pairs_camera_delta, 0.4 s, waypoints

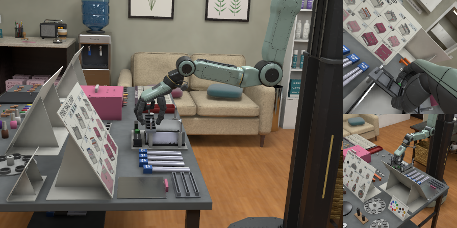R -85 26 1660, -9 93 36, -99 -5 -13, 42, tips 19 25 149, 31 87 150, 8 87 150, -14 49 74. Base. Camera 577, 4 -96 -27

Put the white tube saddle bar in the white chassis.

position x=-3 y=-18 z=-2 grip=+1 thumb thumb_x=+0 thumb_y=+0 thumb_z=+0 index index_x=+0 index_y=-1 index_z=+0 middle middle_x=+0 middle_y=+0 middle_z=+0 ring ring_x=+0 ring_y=+0 ring_z=+5 | base forward=+0 left=+0 turn_left=+0.0
